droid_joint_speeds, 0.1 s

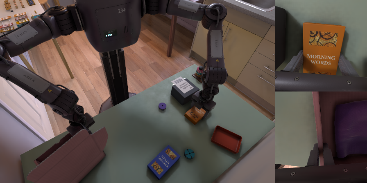R joints 96 60 -121 107 -64 -5 -69, 423 -299 56, 0 0 -100, 41 -91 0, 9. L joints 86 45 -114 78 -62 2 50, 523 304 22, 0 0 -100, 96 26 0, 75. Torso joints 761. Base. Camera 847 -184 805, -59 23 -77, 40 92 -3

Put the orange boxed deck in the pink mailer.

[-0.02, -0.08, 0.03, 0.01, -0.01, 0.00, 0.09, 0.94, 0.00, 0.00, 0.00, 0.00, 0.00, 0.00, 0.00, 0.36, 0.000, 0.000, 0.000, 0.00]
